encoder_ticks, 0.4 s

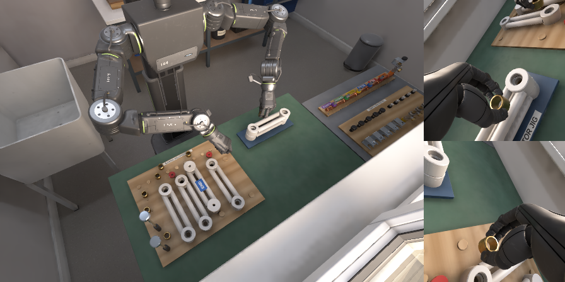R joints 79 33 -99 104 50 -50 47, 517 -17 897, 0 0 -100, 79 62 0, 19, tips 12 21 104, 20 52 105, 5 53 105, -8 36 47, -18 35 43. L joints 65 74 -83 122 59 -44 28, 461 243 915, 0 -1 -100, -87 49 0, 18, tips 13 -23 104, 20 -53 105, 5 -54 105, -8 -35 48, -18 -34 43. Torso joints 738. Base. Camera 854 -307 1642, -45 31 -84, 54 84 2
2945,2419,926,3230,2618,1480,2588,19,12,21,104,20,52,105,5,53,105,-8,36,47,-18,35,43,2790,2894,1101,3436,2720,1543,2365,18,13,-23,104,20,-53,105,5,-54,105,-8,-35,48,-18,-34,43,738,0,0,2048

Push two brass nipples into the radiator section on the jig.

2956,2216,936,3116,2673,1477,2529,4,13,36,100,19,45,103,5,47,103,-8,36,47,-18,35,43,2779,2969,1115,3354,2765,1586,2350,4,14,-36,100,19,-46,103,5,-48,103,-8,-35,48,-18,-34,44,739,0,0,2048
